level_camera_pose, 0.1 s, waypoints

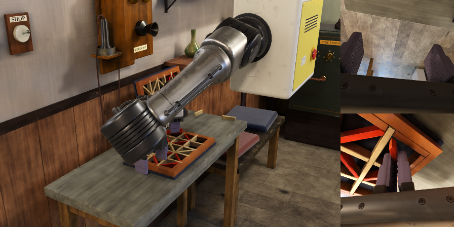R 15 618 1463, 0 100 0, -24 0 97, 7. L -58 529 999, 1 100 1, 52 -1 85, 94. Camera 668, 0 35 94, 100 1 0
R504655616500600500476500597007 L485632500501600501552499585094

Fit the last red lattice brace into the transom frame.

R504655616500600500478500597000 L486632500500600501552499585094
